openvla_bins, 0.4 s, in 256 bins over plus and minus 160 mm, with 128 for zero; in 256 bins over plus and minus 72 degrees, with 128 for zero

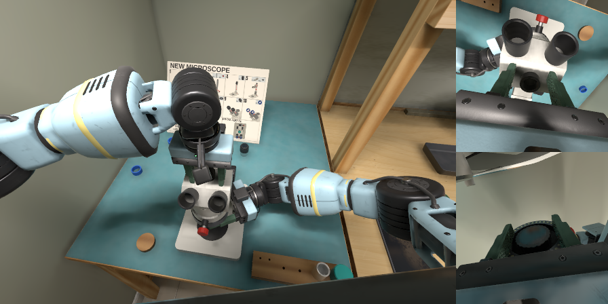R -54 165 580, -93 27 -24, 36 69 -62, 66. L -47 59 469, 0 65 76, -99 -9 8, 54. Base. Head -6 47. Camera 648, 0 -68 -73

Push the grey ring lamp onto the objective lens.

125 129 127 128 128 128 152 128 128 128 128 128 128 126 128 128 128 128 128
